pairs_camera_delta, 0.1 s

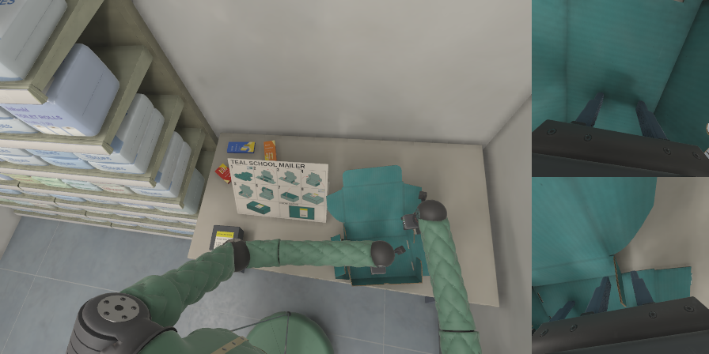R 559 189 1194, 13 35 93, 99 -13 -10, 36. L 420 331 1226, 18 36 91, 3 93 -37, 58. Base. Camera 1325, -19 -41 -89

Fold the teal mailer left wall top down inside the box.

R: position x=+1 y=+0 z=+0 | L: position x=+1 y=+4 z=+8 rotation rx=+0.8 ry=-0.2 rz=-0.3 grip=+1 | base forward=+0 left=+0 turn_left=+0.0
